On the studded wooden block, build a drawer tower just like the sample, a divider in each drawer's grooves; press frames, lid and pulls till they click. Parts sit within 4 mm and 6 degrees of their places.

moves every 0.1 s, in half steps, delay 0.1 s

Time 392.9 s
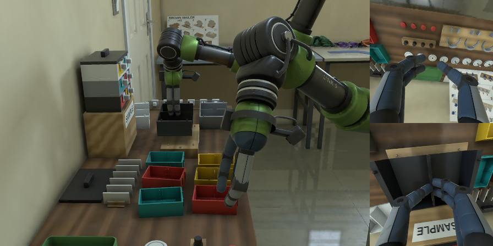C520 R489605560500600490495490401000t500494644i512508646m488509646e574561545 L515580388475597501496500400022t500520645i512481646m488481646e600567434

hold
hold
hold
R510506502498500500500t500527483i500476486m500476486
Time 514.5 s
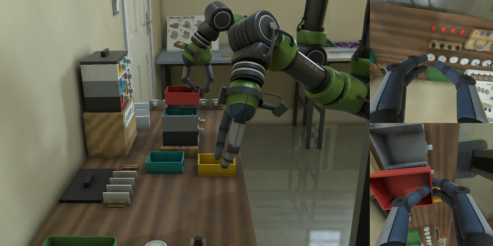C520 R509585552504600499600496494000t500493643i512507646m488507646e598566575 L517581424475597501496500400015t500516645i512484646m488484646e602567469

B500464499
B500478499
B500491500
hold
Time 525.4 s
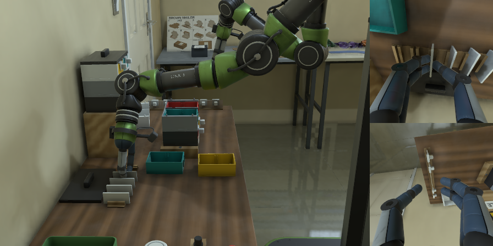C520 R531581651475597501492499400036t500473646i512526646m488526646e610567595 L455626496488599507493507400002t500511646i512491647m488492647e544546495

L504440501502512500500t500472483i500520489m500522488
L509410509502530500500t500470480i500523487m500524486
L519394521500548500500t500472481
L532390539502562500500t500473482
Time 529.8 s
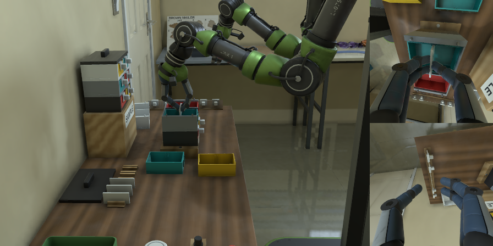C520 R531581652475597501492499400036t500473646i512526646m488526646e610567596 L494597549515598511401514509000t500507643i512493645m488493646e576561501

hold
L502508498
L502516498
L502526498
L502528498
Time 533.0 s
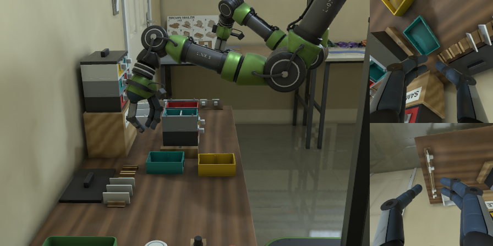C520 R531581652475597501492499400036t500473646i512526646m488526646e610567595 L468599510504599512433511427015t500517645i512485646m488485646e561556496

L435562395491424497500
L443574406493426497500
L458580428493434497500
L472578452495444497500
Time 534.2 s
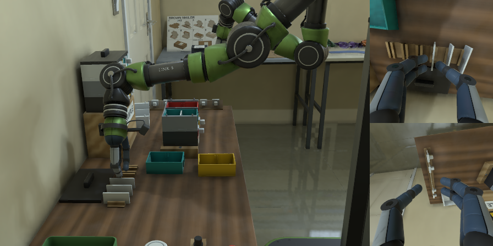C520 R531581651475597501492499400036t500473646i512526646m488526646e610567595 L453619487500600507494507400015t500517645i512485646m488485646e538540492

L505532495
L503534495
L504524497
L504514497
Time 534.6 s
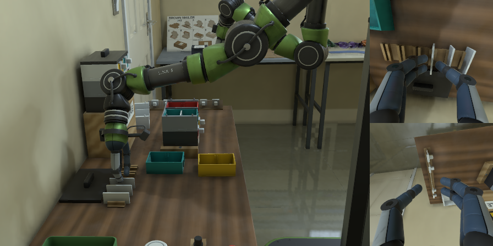C520 R531581651475597501492499400036t500473646i512526646m488526646e610567595 L454624487500600507494507400015t500517645i512485646m488485646e536538492

hold
hold
hold
hold
Lt500496500i500504500m500505500
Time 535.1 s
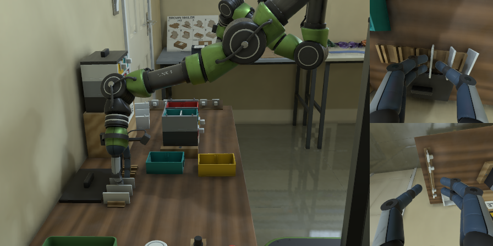C520 R531581651475597501492499400036t500473646i512526646m488526646e610567595 L454626486500600507494507400015t500517645i512485646m488485646e535538492

L502500500
Lt500496500i500504500m500505500
Lt500496500i500504500m500505500
Lt500496500i500504500m500505500
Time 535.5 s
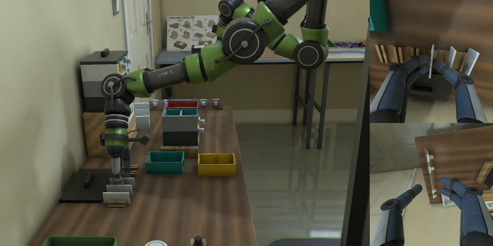C520 R531581651475597501492499400036t500473646i512526646m488526646e610567595 L454626487500600507494507400007t500513645i512488646m488490647e535537492

Lt500496500i500504500m500505500
Lt500498500i500504500m500501500
L504494499t500499500i500499500m500501499
L504468499500504500500t500488494i500508496m500510495
L505438503500510500500t500477486i500517491m500520490
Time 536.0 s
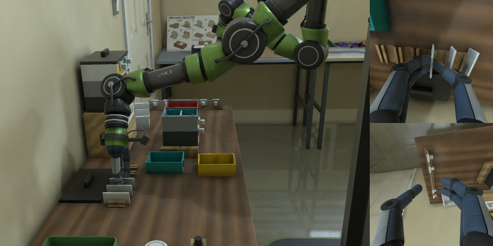C520 R531581651475597501492499400036t500473646i512526646m488526646e610567595 L454626487500600507494507400002t500510646i512491647m488492647e535537492

L511410517500522500500t500470480i500524487m500526486
L522398535502536500500i500524487
L533400556502544500500t500473483m500525486
L540408573502550498500
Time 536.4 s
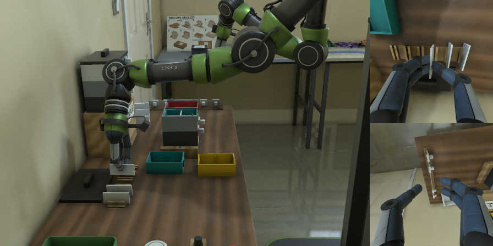C520 R531581651475597501492499400036t500473646i512526646m488526646e610567595 L455615489501600507484507401000t500507644i512492646m488493646e542544492

L546420586502552498500
L549430596502554498500
L552440599502552500500
L554446603502552500500
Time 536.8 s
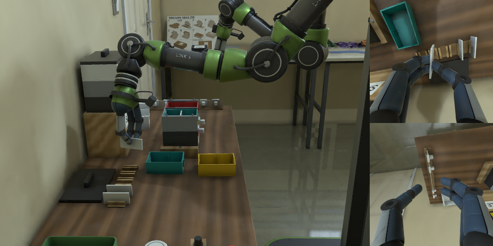C520 R531581651475597501492499400036t500473646i512526646m488526646e610567595 L461601501503600507458508410000t500507644i512492646m488493646e551550496

L554450603502552498500
L555450605502552498500
L555452605502552498500
L555452605502552498500
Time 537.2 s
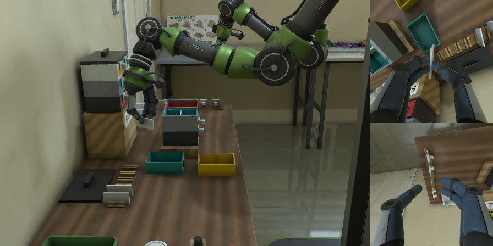C520 R531581652475597501492499400036t500473646i512526646m488526646e610567595 L469593517506600506434508425000t500507644i512492646m488493646e558554500

L555456605502552500500
L555460607502552500500
L557466609502552498500
L557472609502552498500
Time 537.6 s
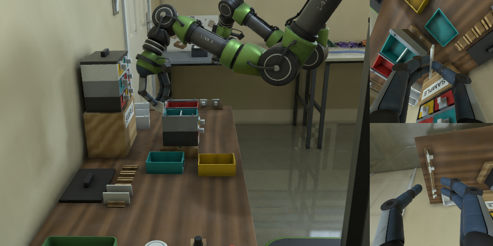C520 R531581652475597501492499400036t500473646i512526646m488526646e610567595 L478586534508600505416509447000t500507644i512492646m488493646e562555505

L558484610502552498500
L555498609502552498500
L555516609502552498500
L554534603502552500500
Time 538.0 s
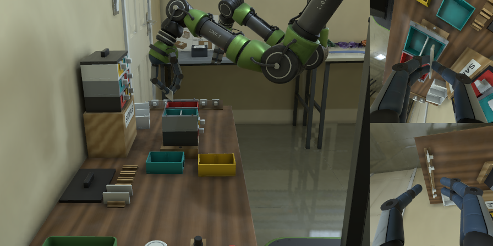C520 R531581652475597501492499400036t500473646i512526646m488526646e610567595 L486583552510599502404510473000t500507644i512492646m488493646e566555510

L546550586502548500500
L536556565502542500500
L525544541502528500500
Li500525486m500526485
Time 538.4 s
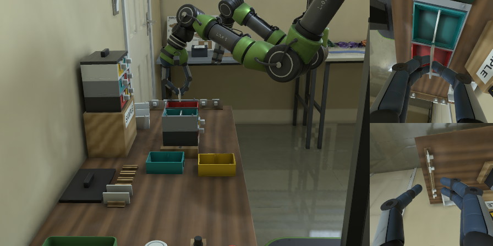C520 R531581652475597501492499400036t500473646i512526646m488526646e610567595 L494590567511599500401511499000t500507644i512492646m488493646e569556514

hold
hold
hold
hold
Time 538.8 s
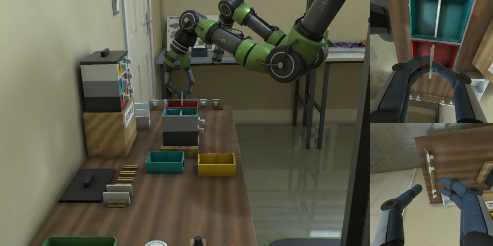C520 R531581652475597501492499400036t500473646i512526646m488526646e610567595 L495593570511599500401511506000t500507644i512492646m488493646e570556514

L502500502490504498500
L503500504479506497500
L501504504479506497500
L500508502
L502510502494502499500
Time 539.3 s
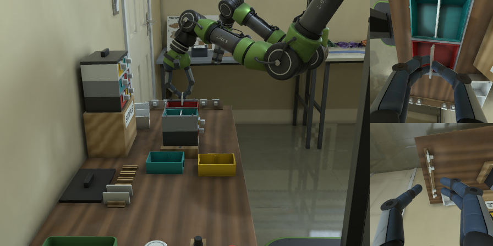C520 R531581652475597501492499400036t500473646i512526646m488526646e610567595 L495593570512599492401513507000t500507644i512492646m488493646e569554517

L502506502500502500500t500474484
L502504498512502500500
L501504494520500499500
L501506492520500499500
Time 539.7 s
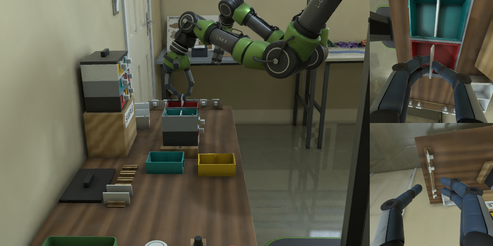C520 R531581652475597501492499400036t500473646i512526646m488526646e610567595 L495595571513599491401513508000t500507644i512492646m488493646e569554517

L501508492
hold
L499502496
L498500498
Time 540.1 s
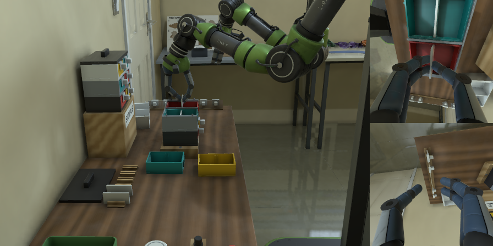C520 R531581652475597501492499400036t500473646i512526646m488526646e610567595 L495596570513599499401513510000t500507644i512492646m488493646e570556514

L496500499
L500502498
L504504497
hold
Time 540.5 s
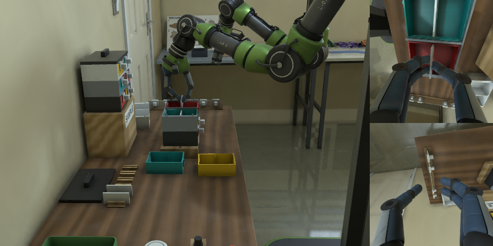C520 R531581652475597501492499400036t500473646i512526646m488526646e610567595 L495596570513599499401513510000t500507644i512492646m488493646e570556514

hold
hold
hold
hold
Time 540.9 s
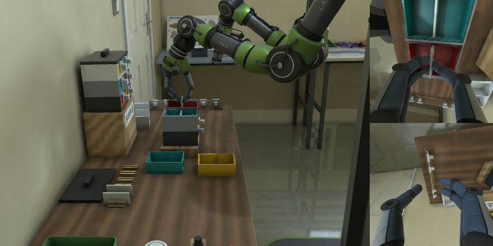C520 R531581652475597501492499400036t500473646i512526646m488526646e610567595 L495597570513599499401513510000t500507644i512492646m488493646e570556514

hold
L504500497
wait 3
L502508498
L501518496
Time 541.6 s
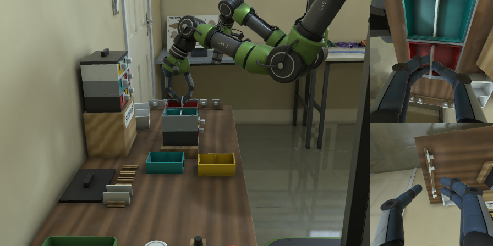C520 R531581652475597501492499400036t500473646i512526646m488526646e610567595 L495597570513599499401513510000t500507644i512492646m488493646e570556513

L501526496
L501528496
L502526498
L502524498
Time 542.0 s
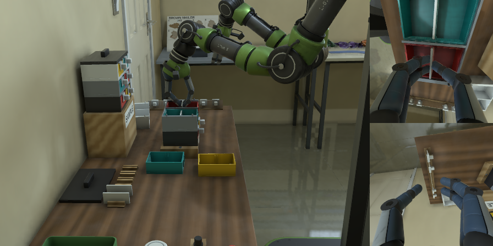C520 R531581652475597501492499400036t500473646i512526646m488526646e610567595 L495601569513599499401513510000t500507644i512492646m488493646e570557513

L502516498t500475485i500525485
hold
hold
hold
R500528498503500493500 Lt500487494i500513494m500514494
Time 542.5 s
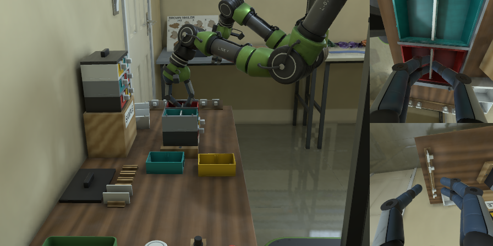C520 R531581652475597501492499400036t500473646i512526646m488526646e610567595 L495603569513599499401513510000t500507644i512493645m488493646e571557513

R500560498506500487500 L502500498t500499500i500501500m500501500
R499598496509500480500 Lt500501500i500499500m500499500
R497620496512500476500 Lt500502500i500497500m500497500
R497634496514500474500 L502500498t500503499i500497499m500497499
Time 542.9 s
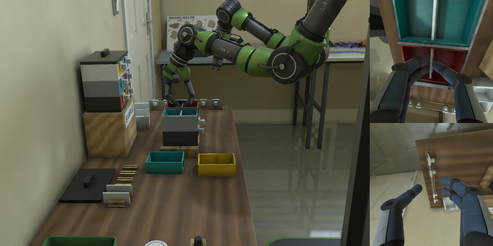C520 R531591652482598504492503400036t500473646i512526646m488526646e611567595 L495603569513599499401513510001t500509644i512491646m488492647e571557513

R499636496514500474500 L502492498t500509500i500492500m500490500
R501622496514500476500 L502464498t500510501i500492501
R501602496511500480500 L503434493500496500500t500507501
R501566496508498487500 L507416467502484502500t500503501
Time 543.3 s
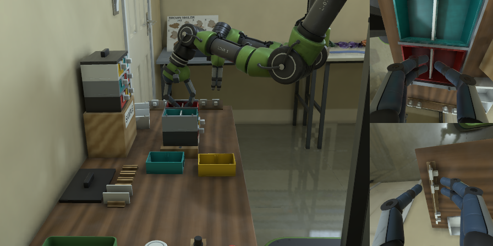C520 R530610652495599511493510401036t500473646i512526646m488526646e611567595 L495602569513599499401513510016t500517644i512484646m488484646e571557513

R502536498 L514414431504470501500
L520434394507458503500i500499500
L524454371507452503500
R502498498 L529472358507448505500
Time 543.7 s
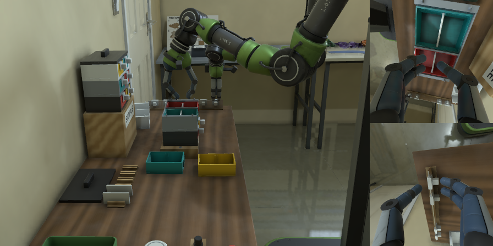C520 R530619652501599514494514401036t500473646i512526646m488526646e610567595 L496590561512599503401512497021t500520645i512482647m488481647e572558509

L528480352507448505500
L529484350505448505500
L529486350505448505500
L529486350505448505500
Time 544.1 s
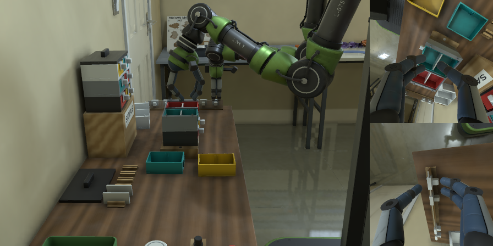C520 R530618651501599514494514401036t500473646i512526646m488526646e610567595 L500586539507599510405510470022t500520645i512481647m488481647e581563498

L530486352505448505500
L529486350503448506500
L530488352501448508500
L530488352501448508500
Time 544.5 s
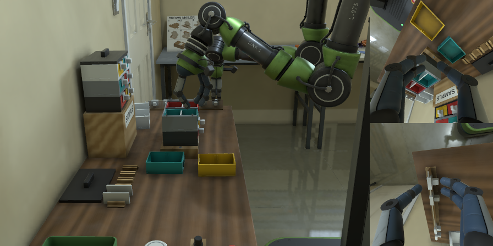C520 R530618651501599514494514401036t500473646i512526646m488526646e610567595 L504584516501599514417508445022t500520645i512481647m488481647e591566490

L530488352501448508500
L530486352501448508500
L530486352499448508500
L530486352499448508500
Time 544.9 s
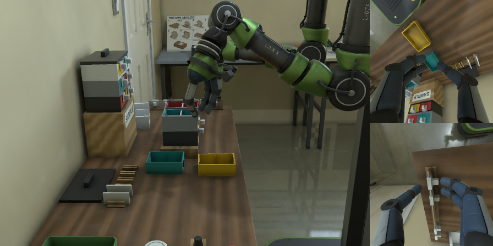C520 R530618651501599514494514401036t500473646i512526646m488526646e610567595 L508582493492599515435506424022t500520645i512481647m488481647e599567486

L530486352497448509500
L530486354497448509500
L530486354497448509500
L528488354497448507500
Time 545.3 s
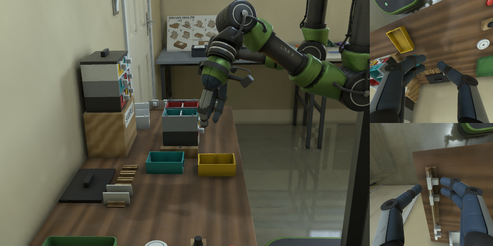C520 R530618651501599514494514401036t500473646i512526646m488526646e610567595 L512579469484598512459504409022t500520645i512481647m488481647e603567485

L527490358497450507500
L523506377495454507500
L520520404495462505500
L515520439497474505500
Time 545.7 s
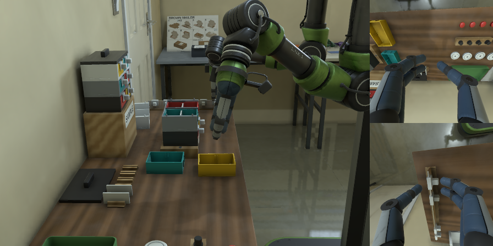C520 R530618651501599514494514401036t500473646i512526646m488526646e610567596 L516578447477597506484502401022t500520645i512481647m488481647e602567485

L509514468
hold
hold
hold
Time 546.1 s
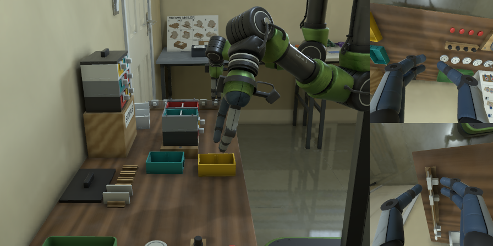C520 R530618651501599514494514401036t500473646i512526646m488526646e610567595 L518581440475597502495501400022t500520645i512481647m488481647e603567485

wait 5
L500498502
hold
hold
hold
R500510502
R498522502
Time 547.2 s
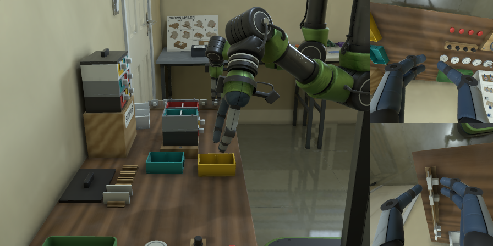C520 R530618651501599514494514401036t500473646i512526646m488526646e610567595 L517581440475597502496501400022t500520645i512481647m488481647e603567485

R498530502
R500532500
R500524500
hold
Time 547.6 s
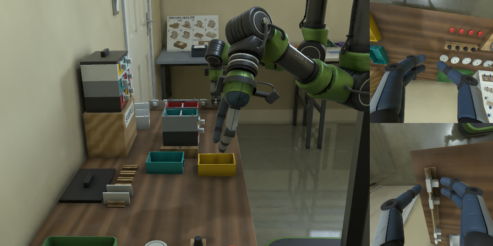C520 R530622652501599514494514401036t500473646i512526646m488526646e609567596 L517581440475597502496501400022t500520645i512481647m488481647e603567485

hold
hold
hold
R502500500t500505500i500496500m500496500
R502502500i500495500m500495500
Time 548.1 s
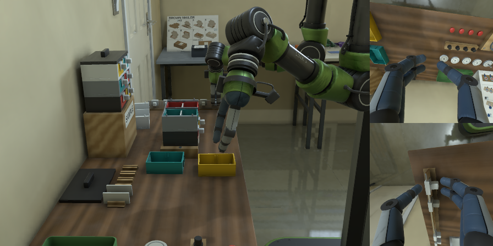C520 R530624652501599514494514401036t500473646i512526646m488526646e609567596 L517581440475597502496501400022t500520645i512481647m488481647e603567485

Rt500505500
Rt500505500i500495500m500495500
Rt500505500i500495500m500495500
Rt500505500i500495500m500495500
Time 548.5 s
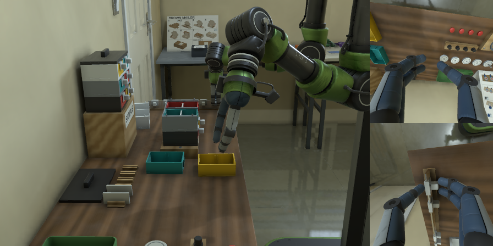C520 R530625652501599514494514401025t500479646i512521646m488521646e609567596 L517581440475597502496501400022t500520645i512481647m488481647e603567485

Rt500501500i500501500m500495500
Rt500505498i500497499m500498499
Rt500511495i500492497m500493497
R502494502t500513495i500489497m500492497
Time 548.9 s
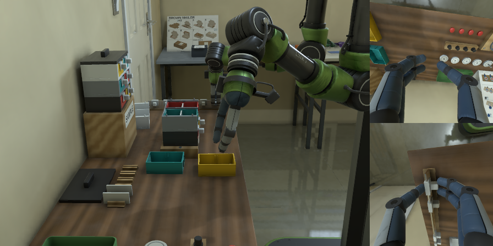C520 R530625651501599514494514401021t500481646i512520647m488519647e609567596 L517581440475597502496501400022t500520645i512481647m488481647e603567485

R502468500500496500500i500490497m500491497
R501436496500490500500t500511496i500490497
R497406480498478500500
R494392460498464500500
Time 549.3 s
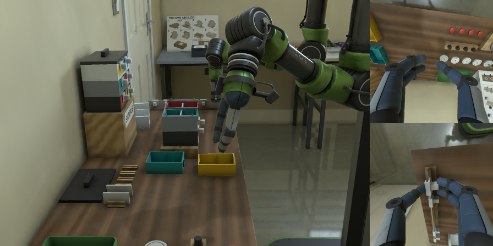C520 R530619651500599514497514401019t500483645i512519647m488518646e610567596 L517581440475597502496501400022t500520645i512481647m488481647e603567485

R488392437498454500500
R485400417498450500500t500512496i500488496m500490497
R482414400498448498500t500514495i500487495m500488496
R481428388498448498500t500515494i500486495m500487495
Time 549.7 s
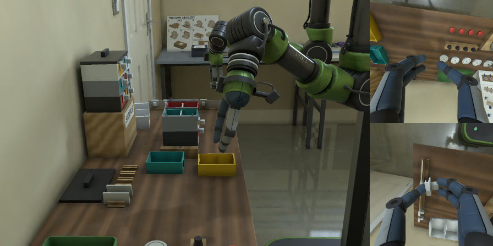C520 R528603641497599513521513403018t500483645i512519647m488518646e614567594 L517581440475597502496501400022t500520645i512481647m488481647e603567485

R479444378498448498500i500485495m500489496 L502500500
R478456372496448499500t500514494i500482493m500496498
R476468368496448499500i500480493m500499500
R476476368496448499500
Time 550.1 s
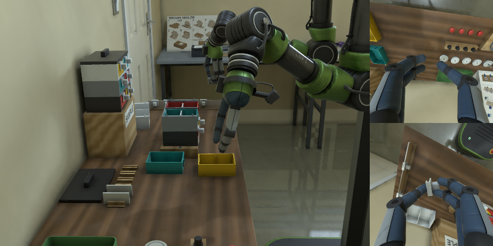C520 R524594622495599511547512413013t500485644i512520647m488510644e617567595 L517581440475597502496501400022t500520645i512481647m488481647e603567485

R475486366496448499500
R475492364496446499500
R473496365496446499500
R473498363496448499500
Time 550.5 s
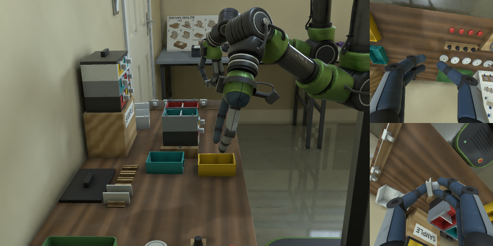C520 R520591601493599508570511430013t500486644i512521647m488511644e616567596 L517581440475597502496501400022t500520645i512481647m488481647e603567485

R473500363496448499500
R475500362496448499500
R473500363496448499500
R475500364498448498500t500512495i500479491m500499500
